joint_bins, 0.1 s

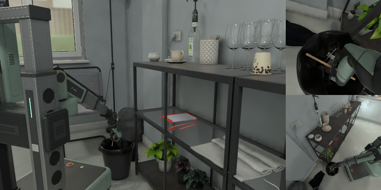R joints 9 55 111 115 -5 -45 64, 595 -60 287, -7 49 -87, 37 -79 -48, 0, tips 18 36 107, 19 53 107, 6 45 64, -10 42 58. Torso joints 365. Camera -914 -947 1022, 91 37 -20, 38 -93 -1

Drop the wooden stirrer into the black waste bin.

128 128 128 128 128 128 128 0 128 128 128 128 128 128 128 128 128 128 128 128 121
